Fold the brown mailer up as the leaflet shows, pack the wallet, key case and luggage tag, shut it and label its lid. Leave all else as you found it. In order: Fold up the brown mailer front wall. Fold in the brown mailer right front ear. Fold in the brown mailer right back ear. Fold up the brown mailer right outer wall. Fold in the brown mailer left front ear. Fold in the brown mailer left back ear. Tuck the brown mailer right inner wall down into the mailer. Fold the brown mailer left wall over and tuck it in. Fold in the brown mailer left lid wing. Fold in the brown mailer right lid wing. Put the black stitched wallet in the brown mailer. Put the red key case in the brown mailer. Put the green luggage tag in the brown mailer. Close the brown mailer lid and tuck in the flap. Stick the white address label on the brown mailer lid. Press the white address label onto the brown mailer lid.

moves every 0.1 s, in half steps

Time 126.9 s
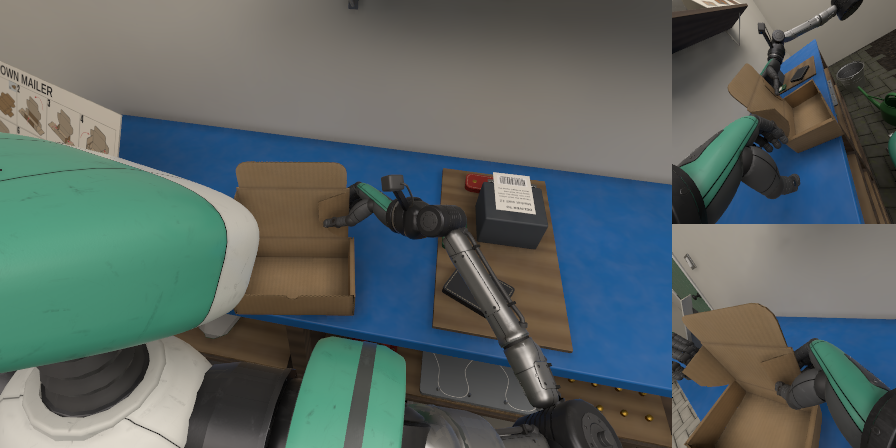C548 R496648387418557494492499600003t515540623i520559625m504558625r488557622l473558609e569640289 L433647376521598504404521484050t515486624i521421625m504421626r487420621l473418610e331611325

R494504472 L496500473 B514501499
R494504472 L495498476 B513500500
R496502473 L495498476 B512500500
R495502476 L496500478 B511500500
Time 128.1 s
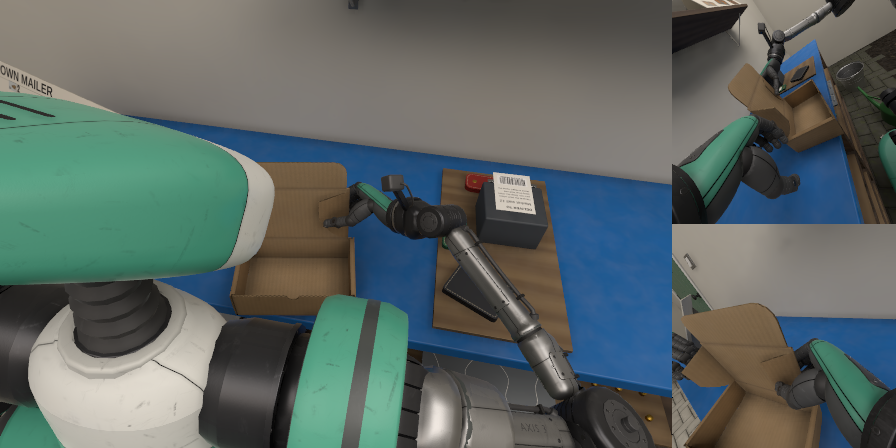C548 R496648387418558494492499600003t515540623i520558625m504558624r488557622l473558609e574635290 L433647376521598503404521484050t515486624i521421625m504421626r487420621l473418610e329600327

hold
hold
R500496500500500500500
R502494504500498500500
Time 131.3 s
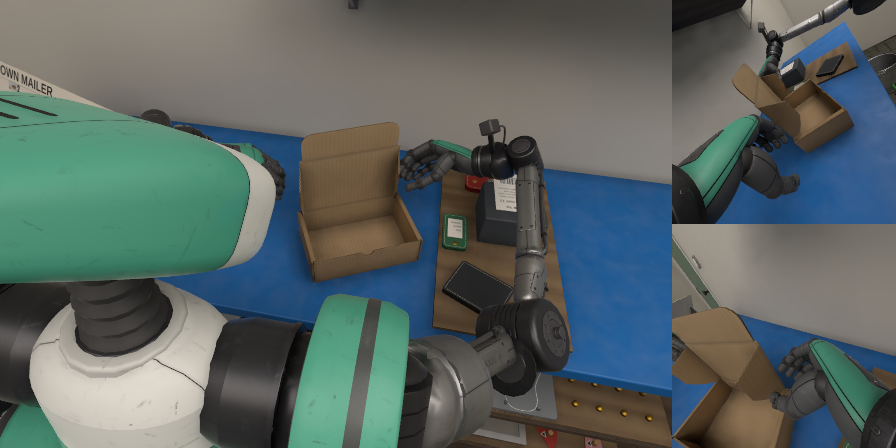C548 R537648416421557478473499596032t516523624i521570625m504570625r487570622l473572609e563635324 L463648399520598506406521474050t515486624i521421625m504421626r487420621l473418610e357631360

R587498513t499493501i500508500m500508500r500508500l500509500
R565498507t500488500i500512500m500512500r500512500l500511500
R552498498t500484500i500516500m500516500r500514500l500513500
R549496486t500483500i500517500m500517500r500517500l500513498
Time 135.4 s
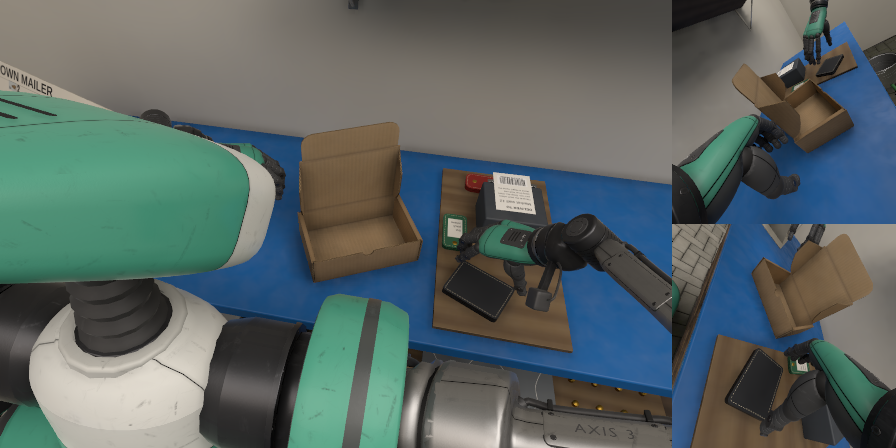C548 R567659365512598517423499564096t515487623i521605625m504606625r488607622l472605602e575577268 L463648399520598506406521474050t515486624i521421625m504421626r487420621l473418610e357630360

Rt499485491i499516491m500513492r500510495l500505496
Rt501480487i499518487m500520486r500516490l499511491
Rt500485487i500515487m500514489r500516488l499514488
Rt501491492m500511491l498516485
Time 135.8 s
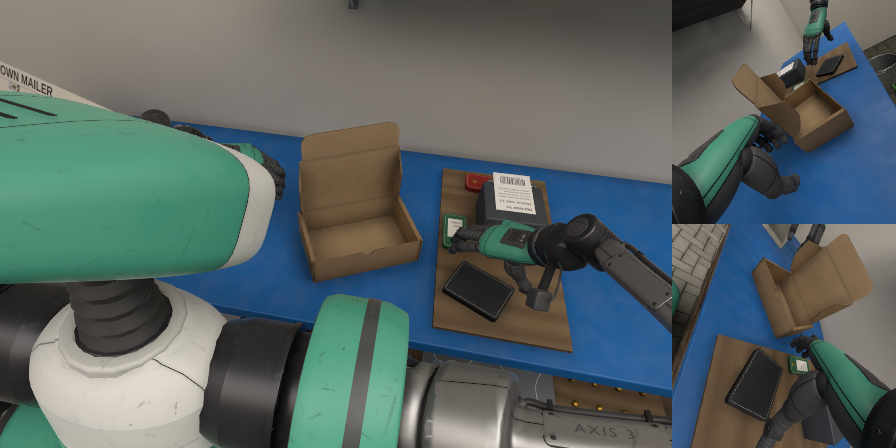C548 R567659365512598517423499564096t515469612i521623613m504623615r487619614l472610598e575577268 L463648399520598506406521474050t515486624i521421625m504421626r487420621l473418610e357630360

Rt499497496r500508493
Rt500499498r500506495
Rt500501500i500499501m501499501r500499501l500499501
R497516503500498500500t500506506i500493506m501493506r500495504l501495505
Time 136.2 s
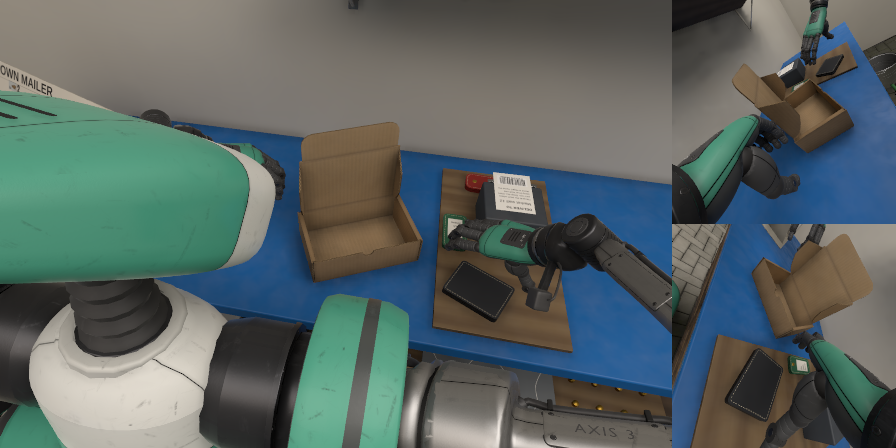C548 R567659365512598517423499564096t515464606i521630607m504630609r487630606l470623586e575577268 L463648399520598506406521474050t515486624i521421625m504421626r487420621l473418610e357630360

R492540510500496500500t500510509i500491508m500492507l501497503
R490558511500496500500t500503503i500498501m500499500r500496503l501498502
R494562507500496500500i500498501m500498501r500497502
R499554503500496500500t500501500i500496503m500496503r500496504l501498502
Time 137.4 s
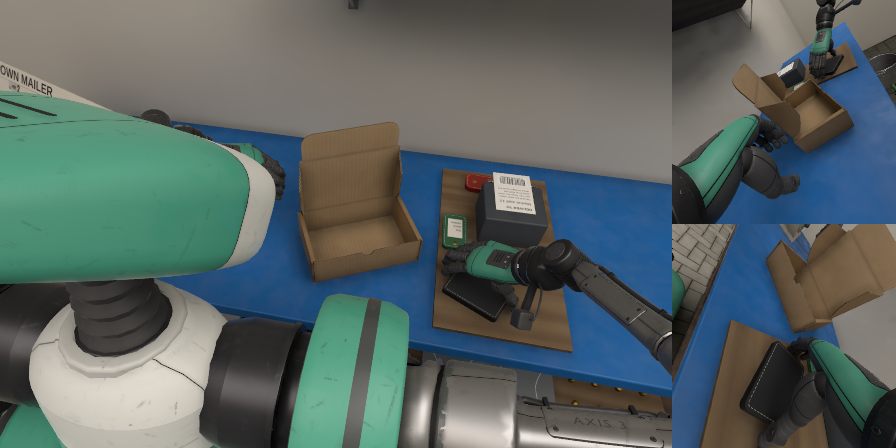C548 R566675367511598517421498561096t515476617i521614619m504616619r488615617l471613596e579587273 L463648399520598506406521474050t515486624i521421625m504421626r487420621l473418610e357630360

Rt500511506i500490506m500489506r500490504l500491506
Ri500489506m500489505r500487504l501490507
Rt500509504i500486504m500488503r500489502l500494504
Rt501505502i500497501m500501500r500498501
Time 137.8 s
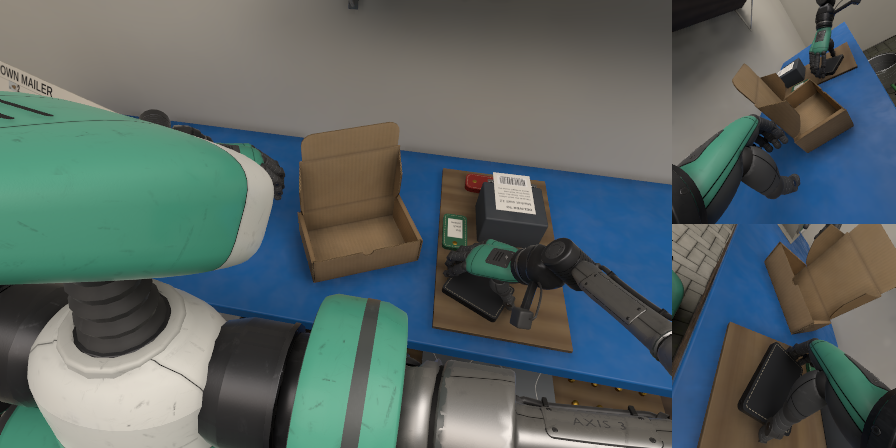C548 R565674367511598518421498561096t515481620i521607624m504606624r487603621l472603603e579587273 L463647399520598506406521474050t515486624i521421625m504421626r487420621l473418610e357630360

Rt500510503i500496501m500502499
Rm500504499
Ri500497501m500499500
R502502499i500495502m500499500
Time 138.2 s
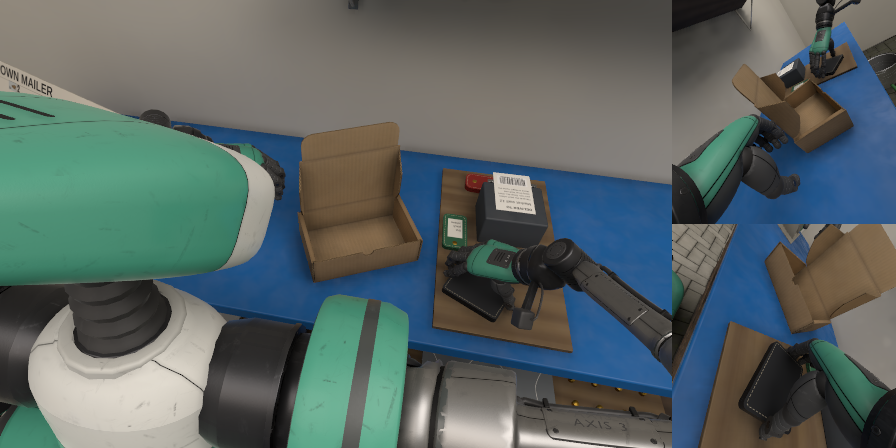C548 R566674367511598518421498561096t515484621i521610623m504608624r487606621l472602604e579587273 L463647399520598506406521474050t515486624i521421625m504421626r487420621l473418610e357630360

R500492500t500507501
R500470500
R500432500e487460486
R499412498t498506502i500492503e483452482
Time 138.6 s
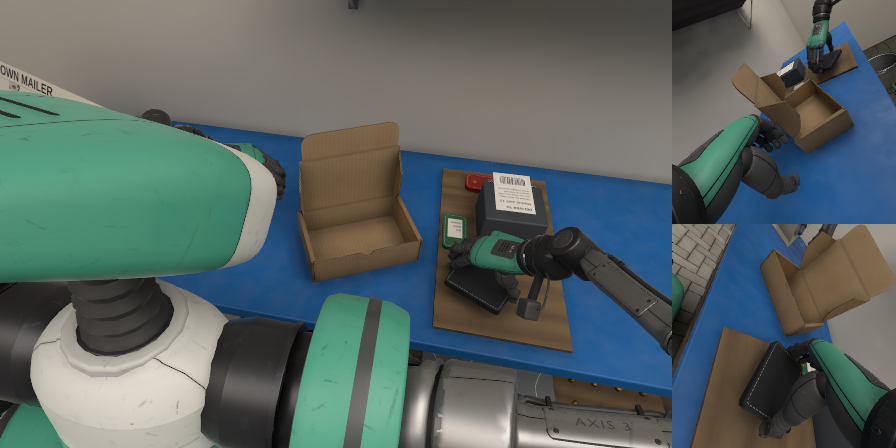C548 R566665367511598517421498561096t516485621i521610622m504608624r488606621l472602604e578583272 L463648399520598506406521474050t515486624i521421625m504421626r487420621l473418610e357630361

R497438499e488468488
Rt498509502i500491503m500499500r500497501
Rt500512503
hold
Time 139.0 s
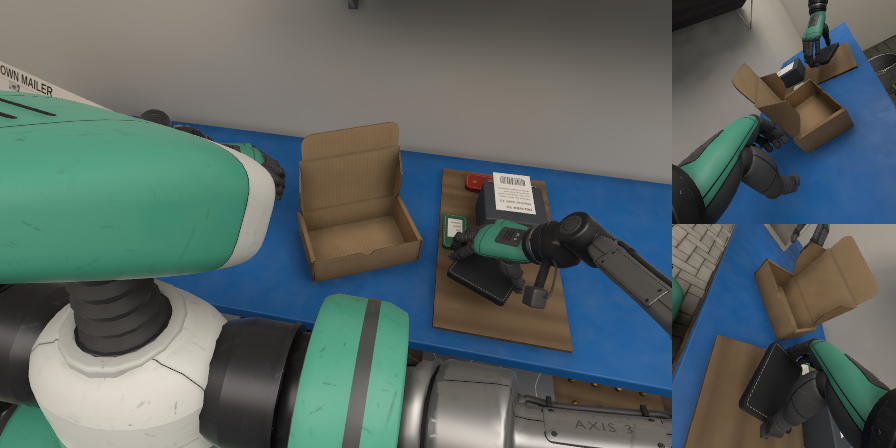C548 R566660367511598517421499561096t514485621i521609623m504608624r488606622l472602604e576579270 L463648399520598506406521474050t515486624i521421625m504421626r487420621l473418610e357630360

Rt500513503i500489504m500498501
R499498498e502510495
Re505526487
Re506536484
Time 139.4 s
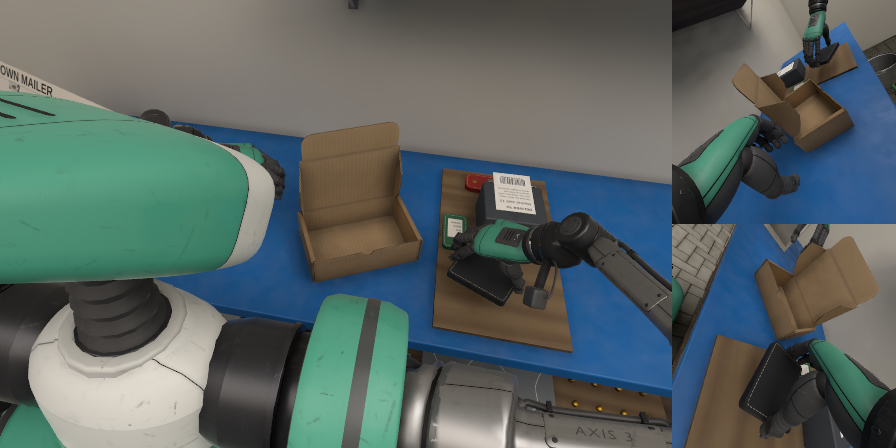C548 R566660367511598517421498561096t514485621i521609623m504607624r488605622l472602604e577582269 L463648399520598506406521474050t515486624i521421625m504421626r487420621l473418610e357630360

Re506538484
Re505536487
Re504532489
Re504532494
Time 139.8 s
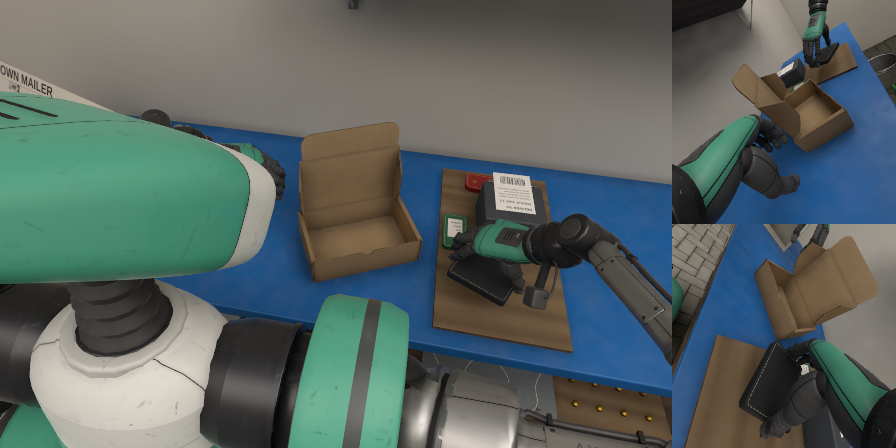C548 R566660367511598517421498561096t514485622i521609623m504607624r488605622l472602604e578589267 L463648399520598506406521474050t515486624i521421625m504421626r487420621l473418610e357630361

Re503528492
Re502528490
Re501526493
Re501528493
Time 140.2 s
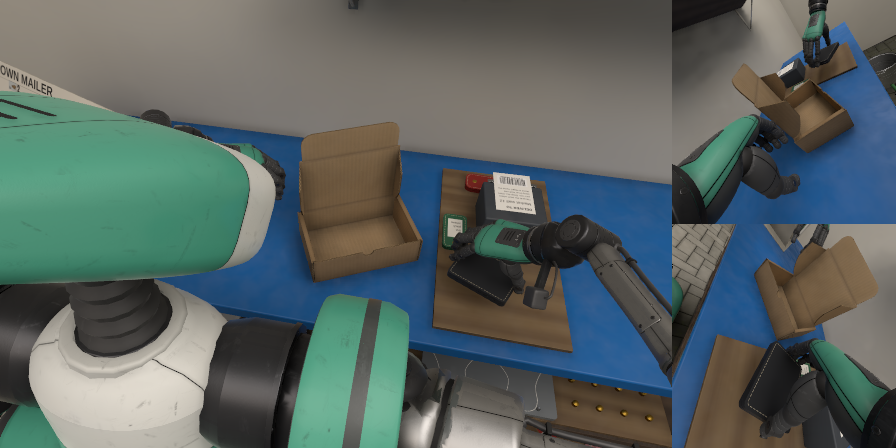C548 R566660367511598517421498561096t514485622i521609623m504607624r488605622l472602604e578594265 L463648399520598506406521474050t515486624i521421625m504421626r487420621l473418610e357630360

hold
Re501524497
hold
hold
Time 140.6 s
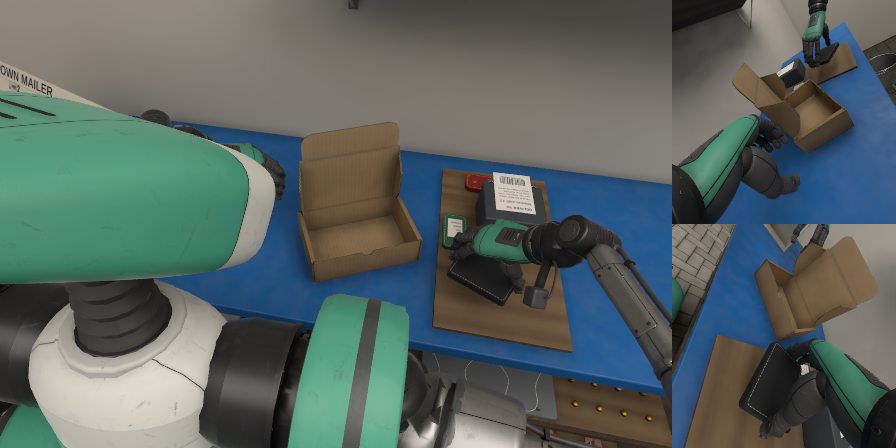C548 R566660367511598517421498561096t514485622i521609623m504607624r488605622l472602604e578599265 L463648399520598506406521474050t515486624i521421625m504421626r487420621l473418610e357630360

hold
hold
R501458513 L500496500495488494500t500502500i500499500m500498499r500498500l500498500
R502422532503496501500 L503494501487478486500i500498500
R502424565503484501500 L500494500485472483500m500498500
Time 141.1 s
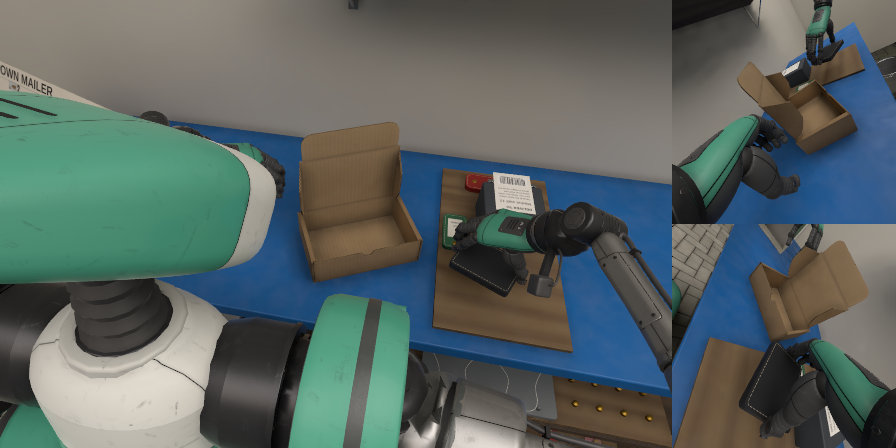C548 R566653370511598518420498561096t514485622i521609623m504607624r488605622l472602604e579599266 L463647399524597504409524466052t515487624i521420625m504419625r487419621l472417610e356631359

R499458593500470500500 L498498501485470481500
R486484608498462501500 L498498501484470481500
R468496598500460500500 L498498501483470482500
R436500556502460499500 L497496499484470483500
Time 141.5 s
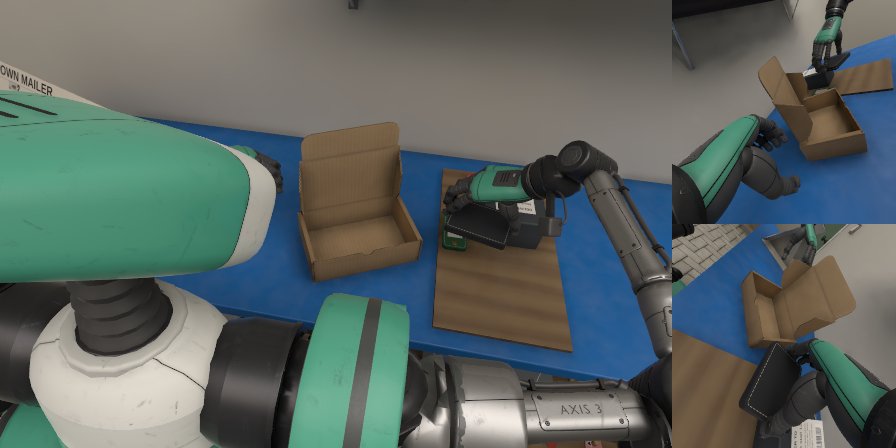C548 R564648389506598519409497540096t514485622i521609623m504607624r488605622l472602604e582604290 L464646399536593499421530446054t515487624i521419625m504418625r487418621l472416610e352632355

R406498510501460497500t500512502i499489503m500498500r501498500e497502546 L494498496485470483500
R389500479501460497500e498494521 L495498494485472483500
R385500471502460499500e498498519 L495498494485472483500
R387502470500460500500t499509502m500496501r500496501 L497498497485470483500
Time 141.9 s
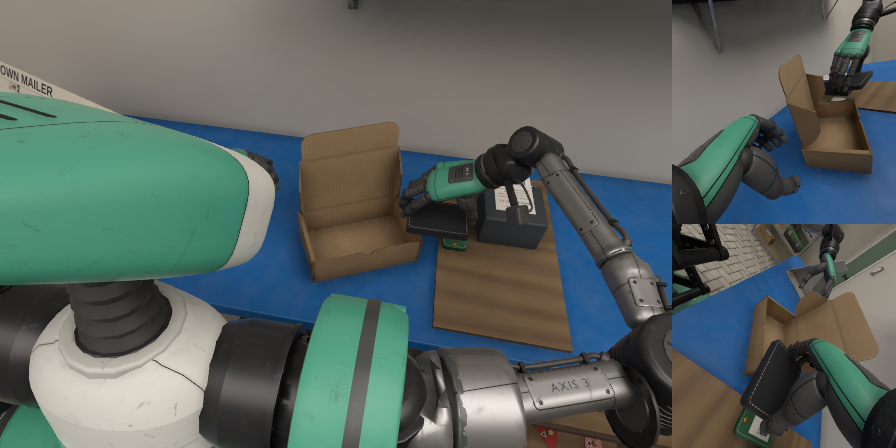C548 R546648389502598521401499517096t515487622i521610622m504608624r488606621l472602604e581604297 L463646398546589498436531430054t515487624i521419625m504418625r487418621l472416610e350634351

R389502474498460501500 L497500497485470483500
R390508485498472501500 L494502496485470483500
R392512504501484502500 L493502494485470483500
R405520537501494502500 L494502492483470482500
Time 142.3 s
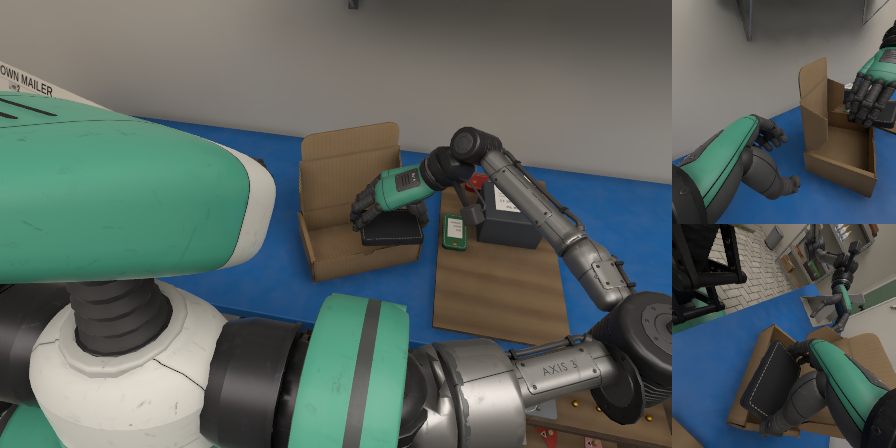C548 R521650385497598521400498493096t515486622i521609623m504608624r488605622l472602604e580606305 L462645397558582500458529414054t515487624i521419625m504418625r487418621l472416610e348637347

R425524561e472510583 L497502493485472483500
R455518551 L498502496491482489500
Rt498510502i500488504
R501500502
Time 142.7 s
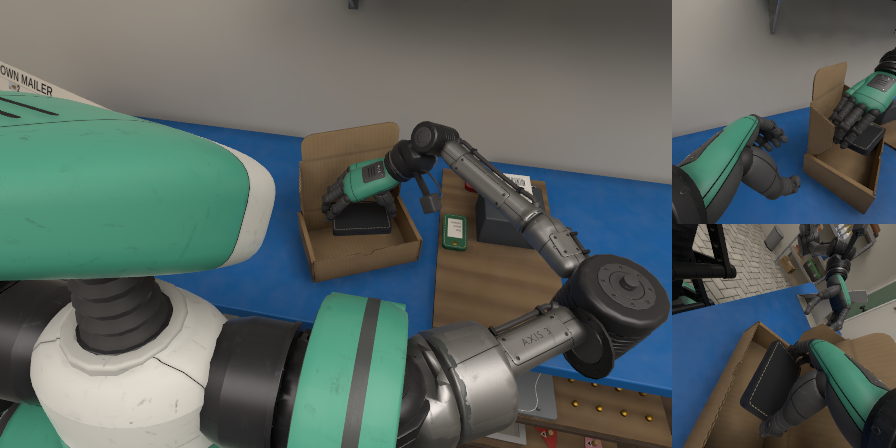C548 R510653394496598520400498492096t515486622i521609623m504608624r488605622l472602604e576607317 L462646397564577502473526407054t515487624i521419625m504418625r487418621l472416610e348641344

hold
hold
hold
R499534507 L504502505495490494500
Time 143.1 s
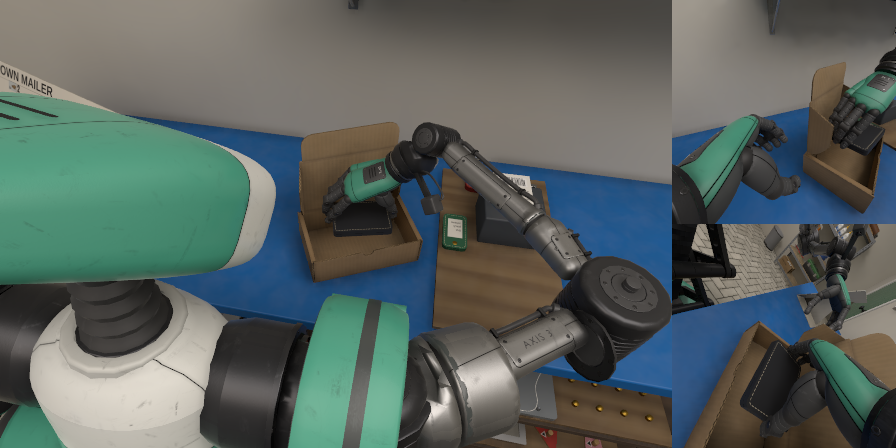C548 R511653394496598521400498492096t515486622i521609623m504608624r488605622l472602604e576607316 L462646397564577502472526407054t515487624i521419625m504418625r487418621l472416610e348641344

R497570512 L510504507487478486500
R498594510500498500500 L515506509485472483500
R500590504 L515506509485470483500
R500570500e495518504 L515506509485470483500
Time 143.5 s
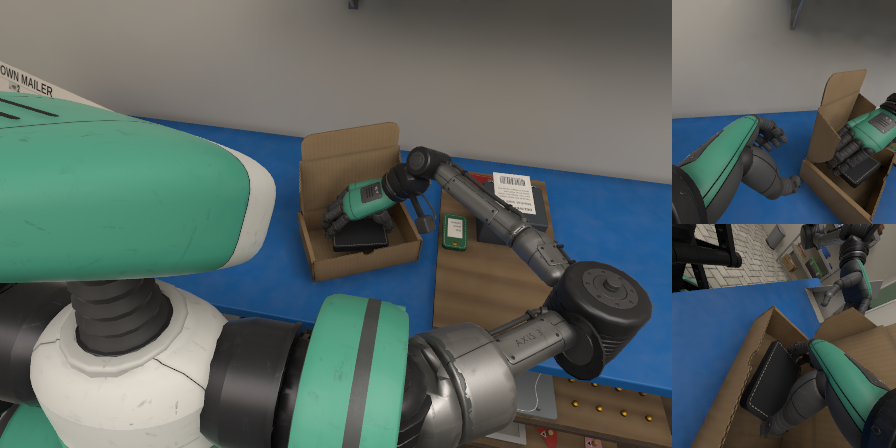C548 R510669396496598521400498491096t515486622i521609623m504608624r488605622l472602604e574613318 L465646398571570507491519402054t515487624i521419625m504418625r487418621l472416610e354648342

R499548498 L514506507485470483500
R502526499 L514506507485472483500
R501520497 L514508507485472483500
R502514499 L516508506484472483500
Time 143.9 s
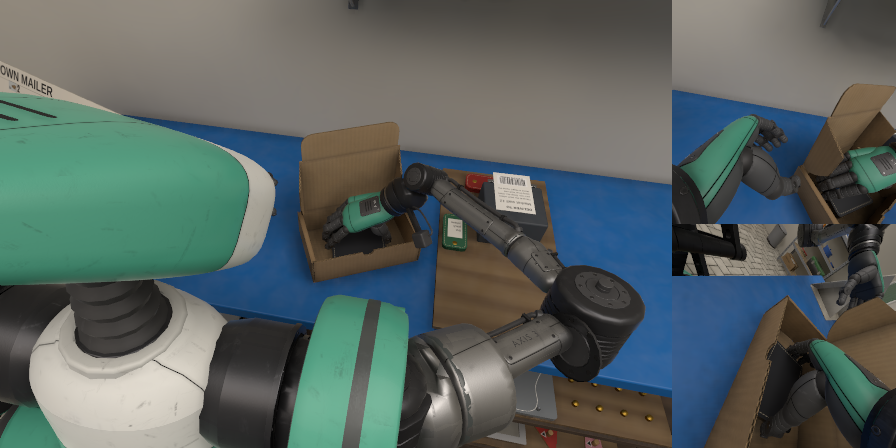C548 R510675396496598522400498491096t514486622i521609623m504607624r488606621l472602604e574615318 L467647400577562515512508401054t515487624i521419625m504418625r487418621l472416610e362657340

L516510506484472485500
L511506506491482491500
hold
L501500502
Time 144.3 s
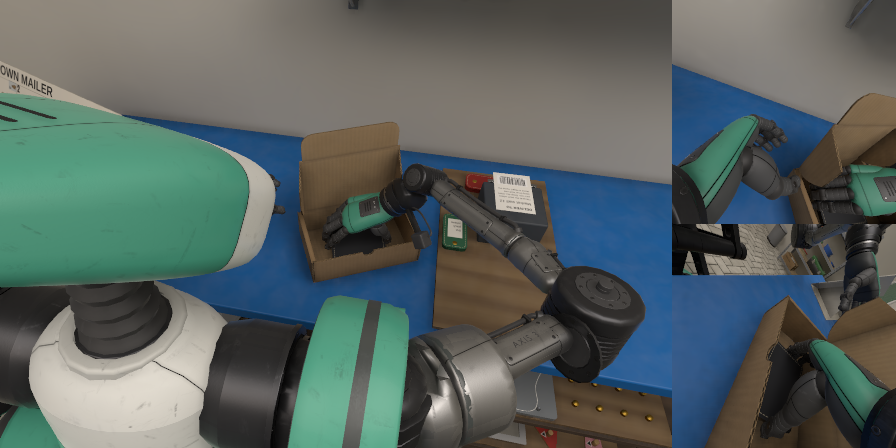C548 R510675396496597522400498491096t514485621i521609623m504607624r488606621l472602604e574615318 L469648401579558521526500403054t515487624i521419625m504418625r487418621l472416610e369662338

Rt500510502r501496501
hold
hold
hold
L502500504
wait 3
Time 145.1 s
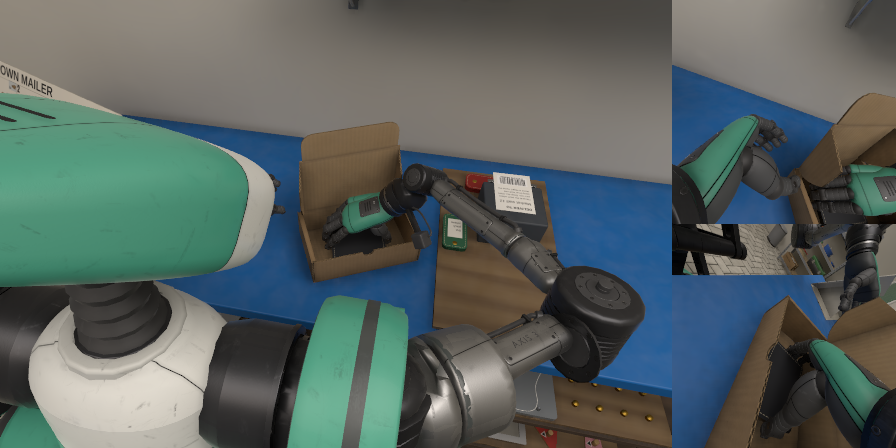C548 R510675396496597522400498491096t514485621i521609623m504607624r488606621l472602604e574615318 L470648401579558521526500403054t515487624i521419625m504418625r487418621l472416610e369662339

R503516501t501516503i499485504m499496500r501495501 L532500507t500499500i500501500m500501500r500501500l500501500e527502516
R503520501t501518504i499484504m499495501 L560502510t500498500i500502500m500503500r500502500e554508526
L565502507t500495500m500501500l500502500
Rt501523504i500487503m500496500r500495501 L547504502t500498500i500502500m500502500r500502500l500501500
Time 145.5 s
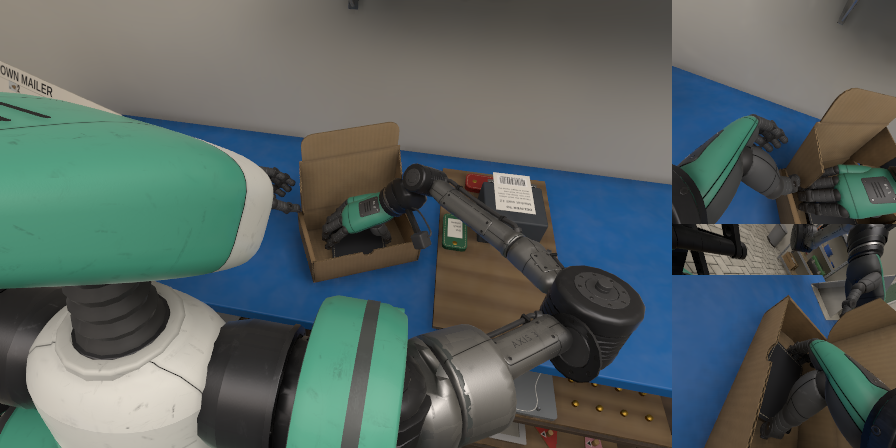C548 R510675396496597522400498491096t514485621i521608623m503606624r488605621l472602604e574614318 L478648402579558521526500403050t515485624i521420625m504420625r487420621l473418610e377663342

L534500502t500497500i500502500r500503500l500503500
Ri500487504 L529500506t501491499i500506499m500504499r500504500l500504500
L531500510t502483498i500509499m500506499
L531500514t502483497i500509499m500506499r500505500l500505500
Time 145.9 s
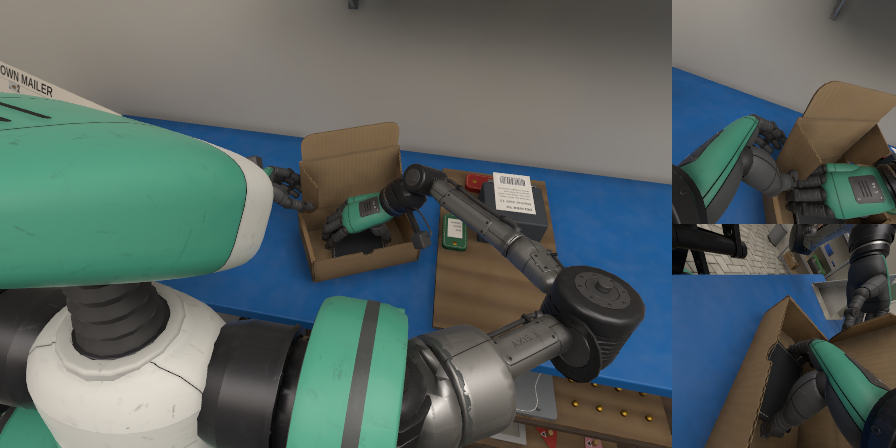C548 R510675396497597522400499492096t514486622i521609623m504607623r487606621l472602604e574614318 L484648403579558521526500403036t515477623i521427625m504424625r487424621l472422610e384664344

L526500512t501483496i500509499m500507499
L518502511t501495499i500503500m500503500r500506500l500506500
L515500509t500497500i500505499m500504500r500507500l500507500
R502520499496500502500 L514500511t501501501i500504500r500506500l500506500
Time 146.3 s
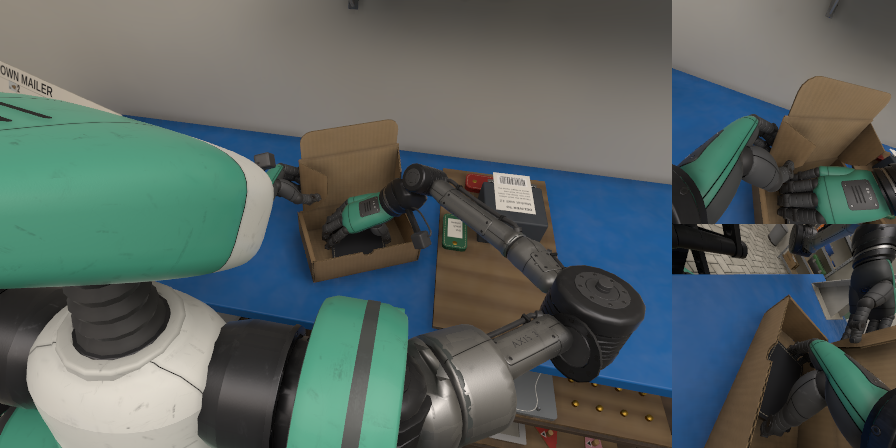C548 R510675396497597522400499491096t514486622i521609623m504607623r487606620l472602604e574614318 L488648404579558521526500403020t515466621i521432624m504430624r487429621l472427610e388664346

L514502511t501499500
L511502510t501496500i500504500m500503500r500503500l500503500
L511502510t501494499i500504499m500504500r500503500l500503500
R500520500 L509502509i500504499r500503500l500503500
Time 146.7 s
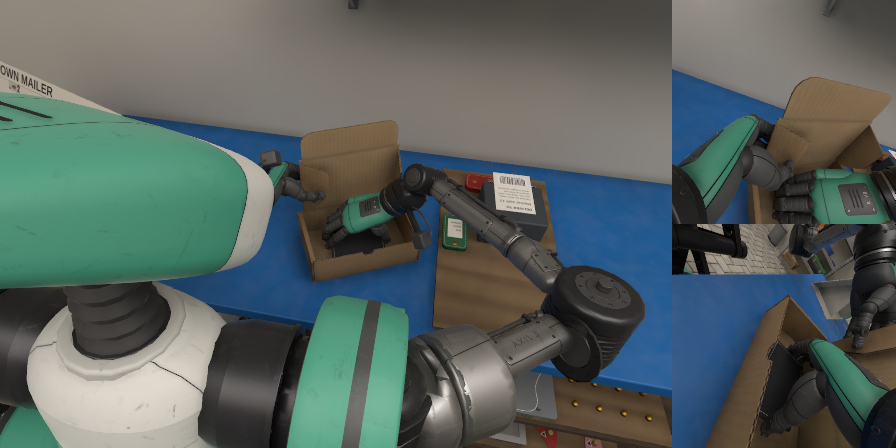C548 R510675396497597522400499492096t514487622i521610622m504608623r487607620l472602604e574614318 L490648406579558521526500403015t515465622i521436624m504433624r487435621l472433610e390664347

L509502509t501498500i500502500m500502500r500503500l500503500
L506500508t501500500i500502500m500502500r500503500l500503500e500496509
L506500508t501499500
L504502509i500502500m500502500r500502500l500502500
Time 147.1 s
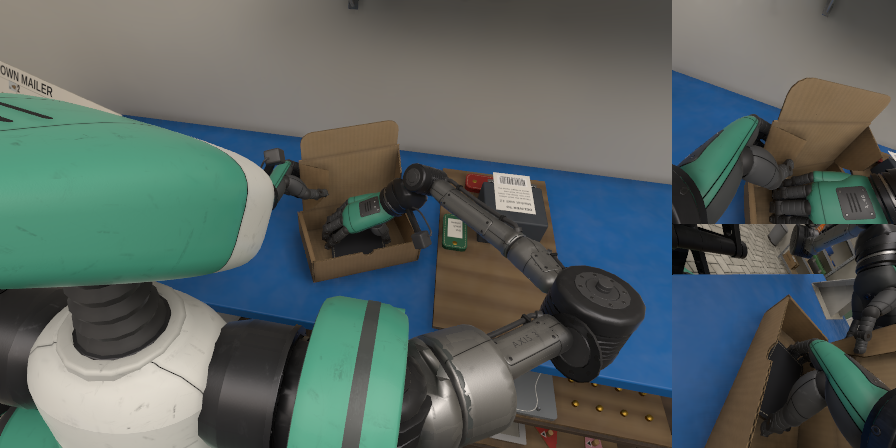C548 R510675396497597522400499492096t514487622i521610622m504608623r487607620l472602604e574614318 L491648407579558521526500403010t515463622i521439624m504437624r487439621l472437610e391663348

Lt501497500
Li500502500
Lm500501500r500501500l500502500
Lt500497499i500502499m500502500r500502500
hold
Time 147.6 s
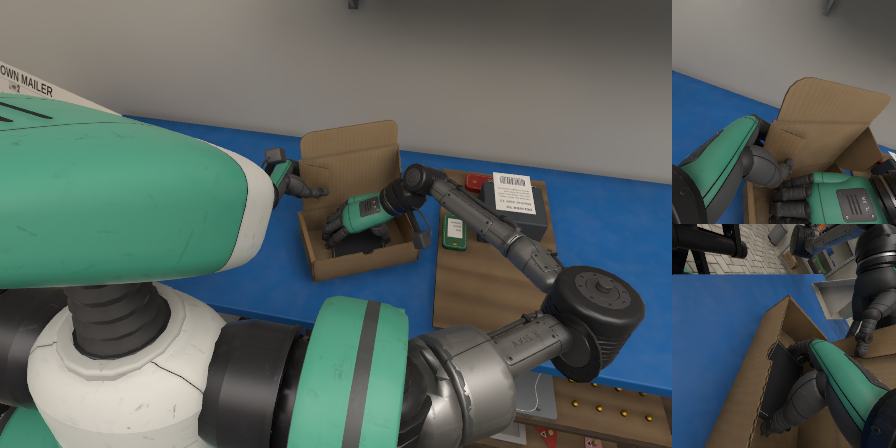C548 R510675396497597522400499492096t514487622i521610622m504608623r487607620l472602604e574614318 L492648407579558521526500403007t515462622i521440624m504439624r487441622l472440610e391663348

Li500502500
L503502501t501494499i500503500m500501500r500502499
Lt501492498i500505499m500502500
Lt501491497
Lt501491497i500506498m500502499
Lt501492497i500505498
Lt501491497i500507498m500503499l500502500
hold
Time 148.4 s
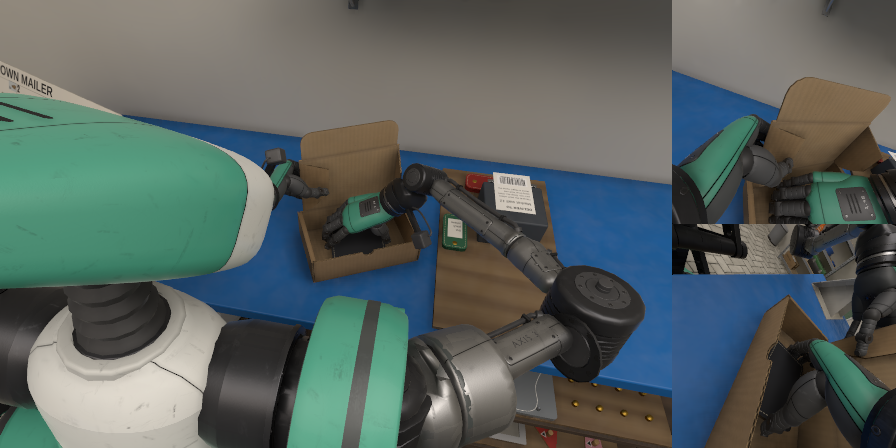C548 R510675396497597522400499492096t514487622i521610622m504608623r487607620l472602604e574614318 L492648407579558521526500403005t515461622i521441624m504441624r487441621l472441610e391663348

hold
Lt502488496i499508498m500503499
Lt502486495i499509497m500504499
Lt502484493i499510496r501503499
hold
Lt502487495i500508497r500502499l501502500
Lt501496499i500503500m500501500r500501500l500501500
Lt500501500i500499500m500499500r500499500l500499500
Lt500501500i500499500m500498500r500498500l500498500
Lt500502500i500498500m500498500r500498500l500497500
Li500498500m500498500r500498500l500497500
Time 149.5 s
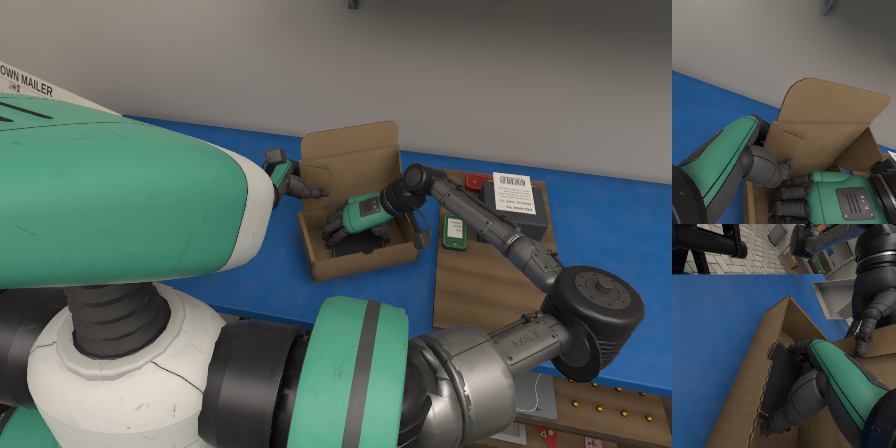C548 R510675396497597522400499492096t514487622i521610622m504608623r487607620l472602604e574614318 L492648407579558521526500403008t515462623i520440625m504440625r488440621l472440610e391663348

hold
hold
L497502503t500502500i500498500m500498500r500498500l500498500
L487502500t500506501i500497500m500496500r500495500l500493500
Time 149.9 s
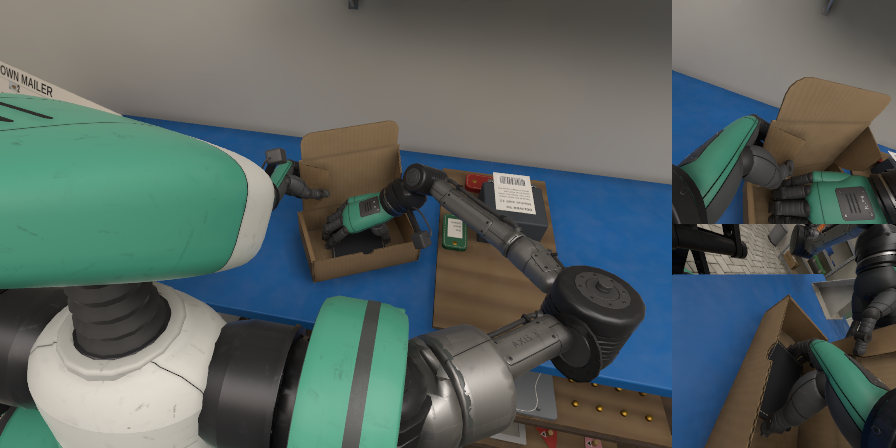C548 R510675396497597522400499492096t514487622i521610622m504608623r487607620l472602604e574614318 L492648407579558521526500403012t515465623i520438625m504438625r488438621l472438610e391663348

L472502493t501507501m500497500r500496500
L452502487t500510501i500495501m500495501r500494500l501493499
R500518500 L434502482i500497500m500497500r500497500l501497499
R500512500 L415504478t500509500i500494500m500495500r500495500l500495500e413492465
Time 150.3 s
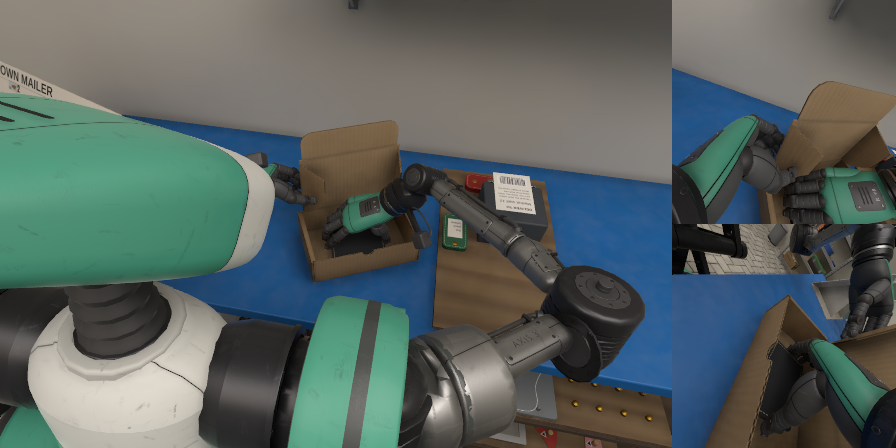C548 R510675396497597522400499492096t514487622i521610622m504608623r487607620l472602604e574614318 L483648404579558521526500403028t515476624i520433625m504432625r487432622l473430609e383664344

R500504500t501515503i500489504m500496501r500495502 L404502478t500502500i501497500m500498500r500498500l500498500e397482459
Rt500505501i500496501m500499500r500498501 L406500486499500498500t500503500i501494500m500495500r500495500l500495500e399474458
R500504500t500499500i500499500m500500499r500501500 L420500493500502500500i500496500r500496500
R499504498t499498500i500500499m500501499l500501499 L453500498505512506500
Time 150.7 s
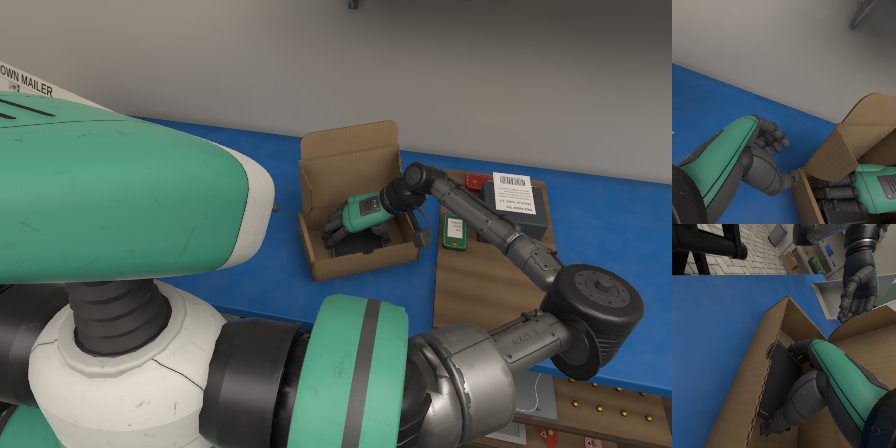C548 R510675396497598521400499491096t515487622i521611622m504609623r487608620l472602604e574614319 L467648401579557521526500403037t515480624i521428625m503428625r487427622l473425609e364660336

Rt500499500i500502499m500502499r500502500l500502499 L482498499511522515500
Rt500499500i500503499m500503499r500503500l500503498 L498498501515528519500
Rt501497499i500505497m500506497r500506497l500506496 L500498500516530521500
Rt501489493i500506495m500509494r500507495l500510493 L499498498515530519500
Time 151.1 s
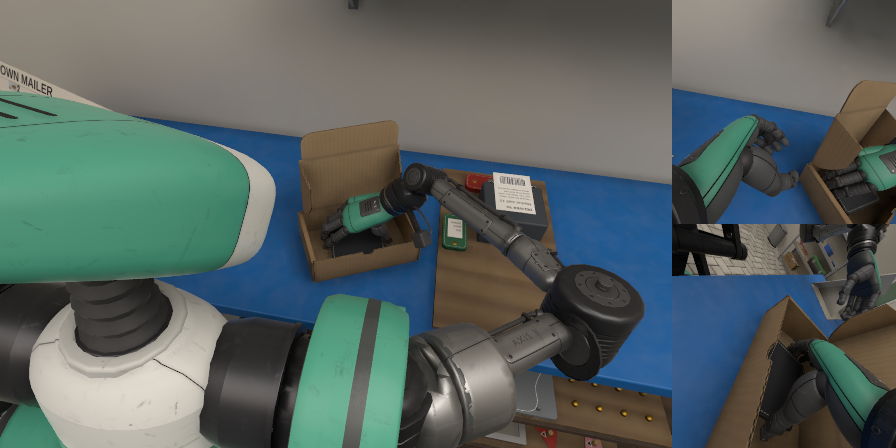C548 R510675396496598521400498491096t513483621i521614620m504613621r487612620l472603603e574614318 L463648400575565513507511401039t515481624i521426625m503426625r487425622l473424609e356653338

R500496500t502490493i500503497m500507496l499510493 L501496497515530519500
R500470500i500499500m500502499 L502496499515530519500
R502440499t501501500m500498502r501500500 L502496499515530519500
R501424497t499504502m500497502 L501496497515530519500
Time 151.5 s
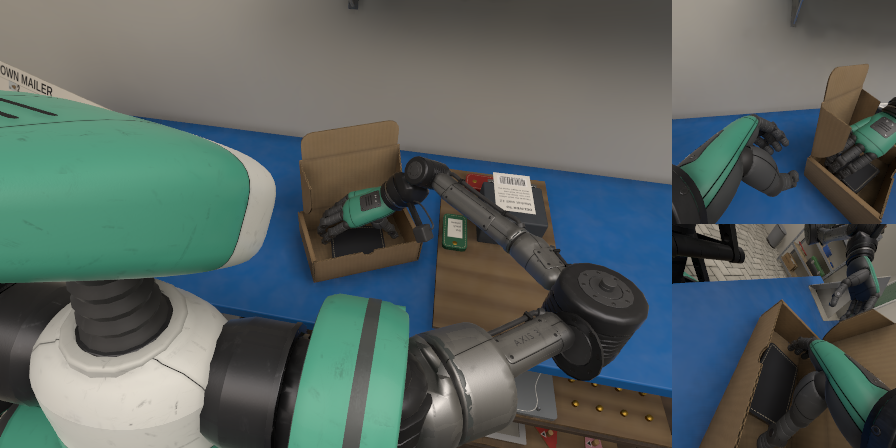C548 R510670396496598521400498492096t515474615i521616618m504618618r487617615l472612597e574613318 L463648399567574506485522404039t515481624i521426625m503426625r487425622l473424609e351645342

R501422493 L500496496515530519500
R508420479t500502501 L501496497516530519500
R520418462t501501501 L501496497515530519500
R541440441e525474435 L503496497515530519500
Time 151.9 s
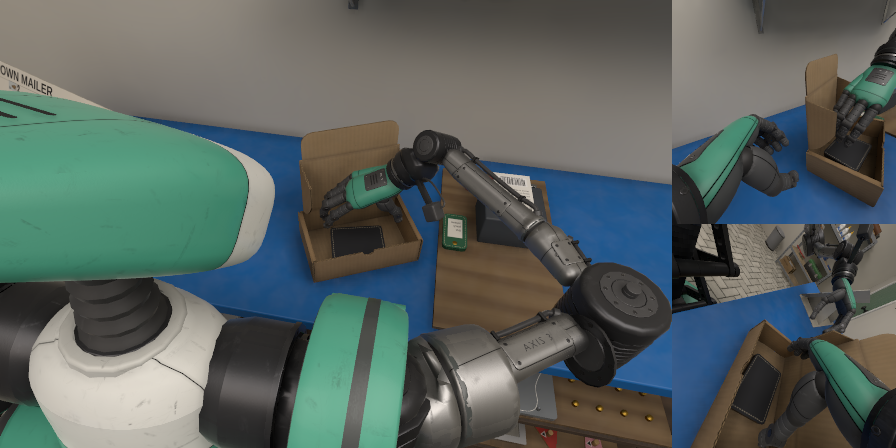C548 R512654392496598521400498492096t515478617i521615618m504616619r488616616l472612597e577608314 L463648399558582501462528412039t515481624i521426625m503426625r487425622l473424609e349639346

R561468432e527478419 L502496495516530519500
R582488453e519486432 L502496495515530519500e499472522
R593494486e509494458 L503498497516530519500
R586494511 L502498499516530519500
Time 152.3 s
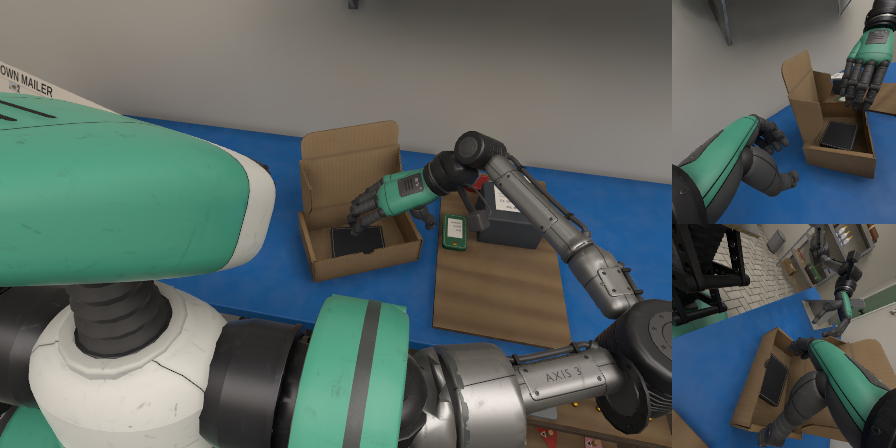C548 R527649383496598521400498492096t515478618i521615618m504616619r488616616l472612597e581605301 L463647398546589500441531426039t515481624i521426625m503426625r487425622l473424609e349634351

R572494517 L503500497514530520500
R563494517 L502498495516530521500
R558492515t500503501i500498501m500498501r500497502l500491506 L501496493516530521500
R552496513t500508505i500493505m500492505r500492505l500487508 L502496495515530519500
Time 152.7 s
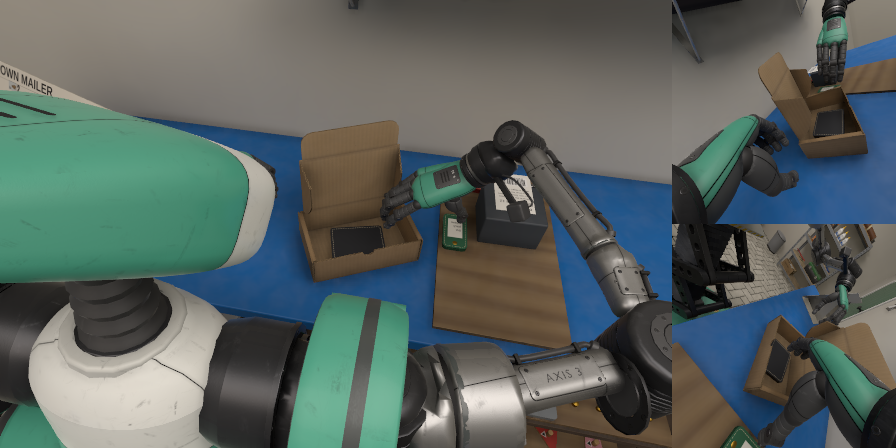C548 R540648386496598521400498491096t515479618i521615619m504616619r488616616l472609599e581605301 L463647397533594502423528443039t515481624i521426625m503426625r487425622l473424609e351631355

R545498512t500511506i500490506m500489506r500488505l500487508 L502498495515530519500
R543500511t500510504i500488505m500489504r500488503l500495503 L502498495515530519500
R542500509t500511503i500486503m500489502r500489501l500496502 L502498495515528517500
R542500509500502500500t500510501i500490501m500489500r500489501 L501498497509518511500
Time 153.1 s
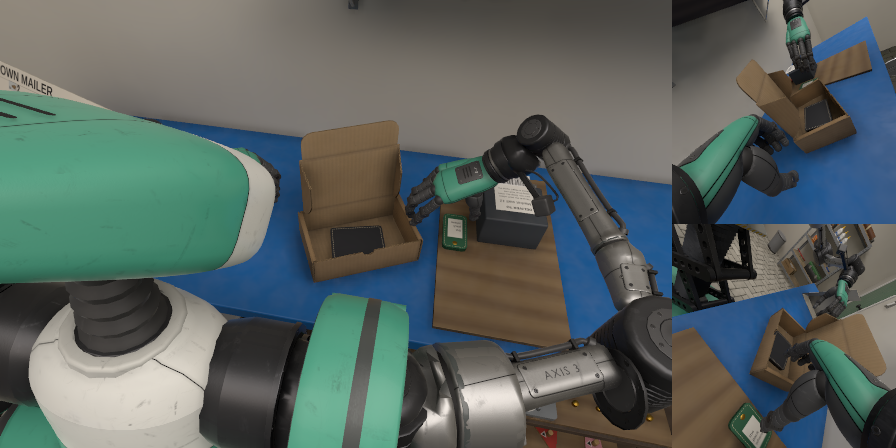C548 R549648389496598521400498491094t515491624i521600625m504602625r488601621l472596607e580605302 L463647396521597506410522463039t515481624i521426625m503426625r487425622l473424609e354629359

R538500511500504500500t500506500m500489500r499494500 L501498497504508505500
R525500506t500505500i500496500m500495500r499495500
R510500502t500505500i500496500m500496500r500497500
Rt500507501
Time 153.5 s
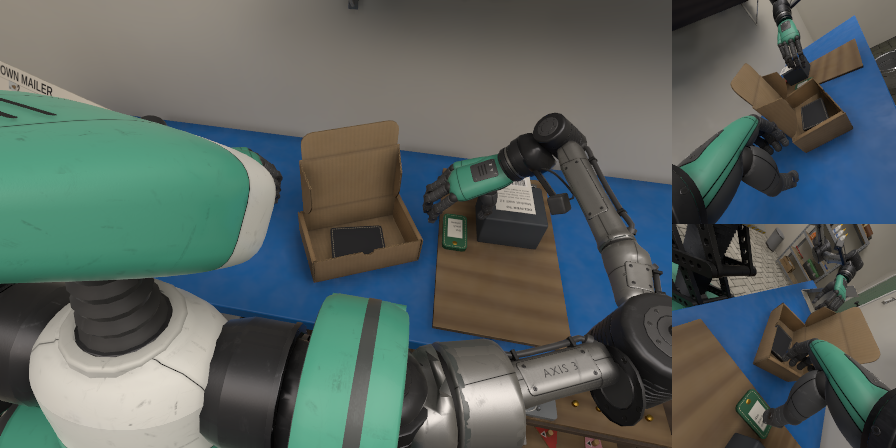C548 R555648390496598521400497493077t515500624i521593626m504593625r487593621l472594608e580606303 L463647396520598508408521467039t515481624i521426625m503426625r487425622l473424609e355629359

Rt500502500i500499500
Rt500506500i500497500m500498500
Rt499499500i500499500m500500501
hold
Ri500501500m500501500 L497500499
hold
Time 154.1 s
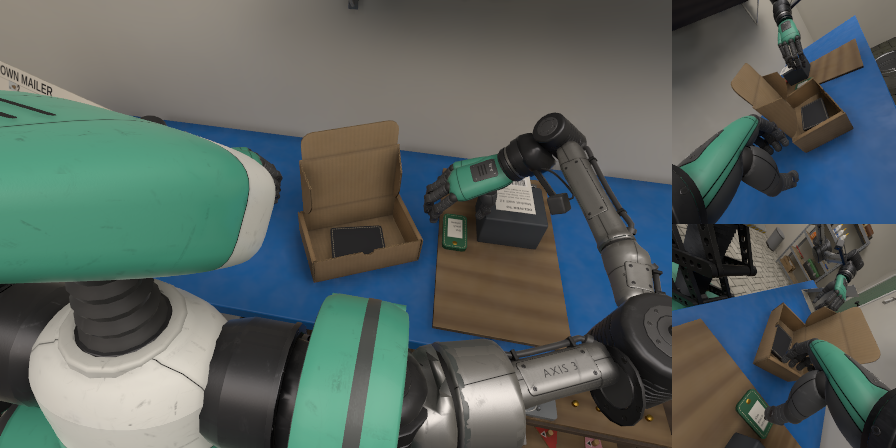C548 R555648390496598521400498493073t515503625i521590625m504591626r488592622l472594608e580605303 L463647396520598508408521467039t515481624i521426625m503426625r487425622l473424609e355629359

hold
hold
R515498504500516500500
R531498510498532501500
